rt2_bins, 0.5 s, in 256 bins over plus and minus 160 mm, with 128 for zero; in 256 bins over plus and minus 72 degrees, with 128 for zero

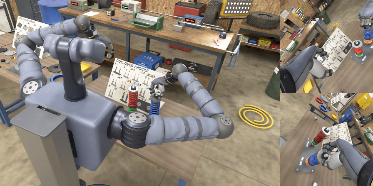R 468 -181 1036, -1 -1 -100, 39 92 -1, 25, tips 14 28 124, 24 68 125, 6 67 125, -10 40 64, -21 39 57. L 501 160 1182, 0 0 -100, -86 50 0, 46, tips 15 -16 124, 24 -77 125, 6 -77 125, -10 -40 66, -22 -39 59. Base. Camera -372 -400 1687, 75 29 -60, 39 -92 5

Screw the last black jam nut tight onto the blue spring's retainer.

0 128 128 128 128 128 34 229 128 128 128 128 126 128 128 127 128 128 128 125 128 128 125 128 128 128 128 128 128 135 128 128 128 128 128 128 128 128 128 128 128 128 128 128 128 128 128 128
